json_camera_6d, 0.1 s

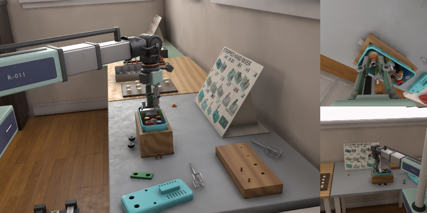R -26 -11 1228, 5 93 36, 69 22 -68, 22. Base. Camera 562, -5 -93 -36
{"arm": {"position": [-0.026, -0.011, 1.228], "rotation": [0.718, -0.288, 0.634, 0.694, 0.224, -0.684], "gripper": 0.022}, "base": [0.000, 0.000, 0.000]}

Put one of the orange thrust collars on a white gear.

{"arm": {"position": [-0.026, -0.005, 1.230], "rotation": [0.718, -0.288, 0.634, 0.694, 0.224, -0.684], "gripper": 0.014}, "base": [0.000, 0.000, 0.000]}
